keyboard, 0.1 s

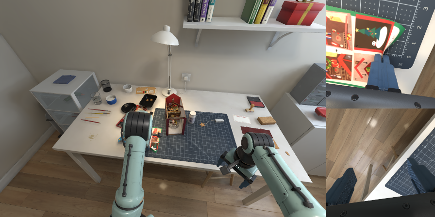R 276 575 217, 0 100 0, -60 0 80, 94. L -106 806 473, 0 100 0, -14 1 -99, 2. Camera 820, 0 69 72, 100 0 0

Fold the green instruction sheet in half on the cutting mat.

R> a2 f3 w4 i1 q2 l1 x8 L> r15 w1 e1 x1
